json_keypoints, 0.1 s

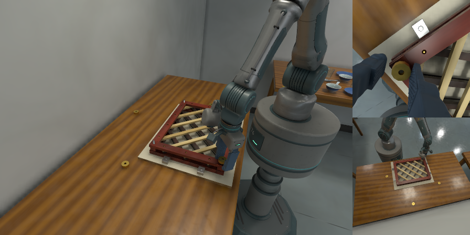R 404 248 74, 3 -9 -100, 27 -96 10, 41. Base. Camera 585 742 576, -3 -83 -56, -100 3 2
{"arm": {"points": [400.3, 258.7, 193.0, 395.8, 276.8, 70.6, 412.2, 218.8, 76.4]}, "base": [0.0, 0.0, 0.000]}

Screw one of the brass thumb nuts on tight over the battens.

{"arm": {"points": [400.5, 260.0, 193.6, 399.1, 266.5, 72.4, 408.7, 231.4, 75.9]}, "base": [0.0, 0.1, 0.000]}
